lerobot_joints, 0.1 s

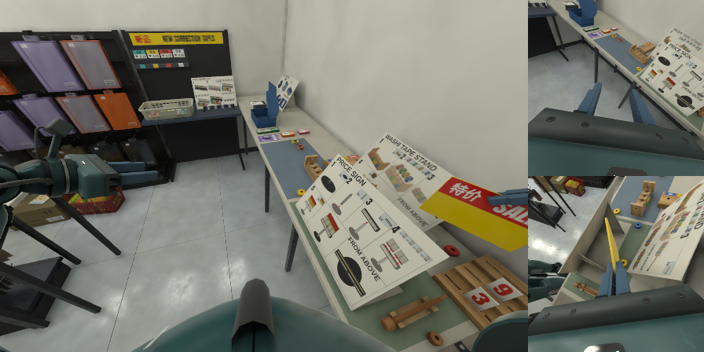R joints -19 69 47 79 108 -95 115, 371 -560 1135, 47 53 -70, 74 -67 -2, 3. L joints 9 45 16 128 -105 75 -11, 456 270 1178, 69 -54 -48, -62 -79 0, 50. Torso joints 508. Base. Camera 114 -4 1445, 76 -3 -65, -4 -100 0
{"right_j1.pos": -19.0, "right_j2.pos": 68.6, "right_j3.pos": 47.1, "right_j4.pos": 79.2, "right_j5.pos": 107.5, "right_j6.pos": -95.1, "right_j7.pos": 115.5, "right_grip.pos": 3, "left_j1.pos": 9.3, "left_j2.pos": 44.7, "left_j3.pos": 16.4, "left_j4.pos": 127.7, "left_j5.pos": -104.6, "left_j6.pos": 74.9, "left_j7.pos": -11.4, "left_grip.pos": 45, "t1.pos": 507.8, "forward.pos": 0.0, "left.pos": 0.0, "turn_left.pos": 0.0}

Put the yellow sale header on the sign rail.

{"right_j1.pos": -19.1, "right_j2.pos": 68.4, "right_j3.pos": 47.4, "right_j4.pos": 79.6, "right_j5.pos": 107.4, "right_j6.pos": -95.2, "right_j7.pos": 115.7, "right_grip.pos": 0, "left_j1.pos": 9.1, "left_j2.pos": 44.6, "left_j3.pos": 16.7, "left_j4.pos": 127.6, "left_j5.pos": -104.4, "left_j6.pos": 74.9, "left_j7.pos": -11.6, "left_grip.pos": 45, "t1.pos": 507.8, "forward.pos": 0.7, "left.pos": 16.2, "turn_left.pos": -4.1}
